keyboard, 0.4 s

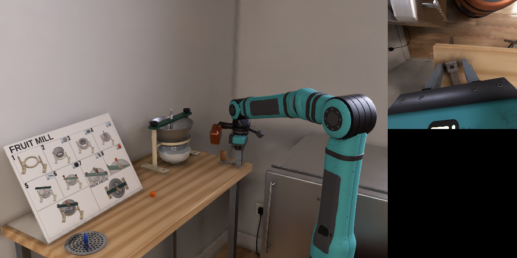R 195 672 1622, 0 100 -1, -27 -1 -96, 45. Camera 689, 0 31 95, 100 -1 0

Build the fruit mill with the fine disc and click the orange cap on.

> a1 f1 x40
